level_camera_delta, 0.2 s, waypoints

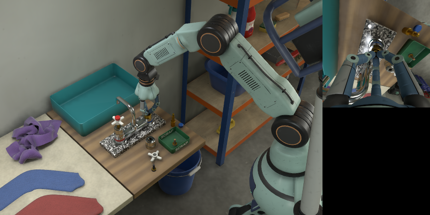R -59 1134 1212, 0 100 0, 58 0 -81, 4, tips 0 -11 146, 9 5 147, -9 5 147. Base. Camera 1226, 0 68 74, 100 0 0

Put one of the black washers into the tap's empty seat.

R500494500500501500506t500496499i503502499m496502499 B500500500
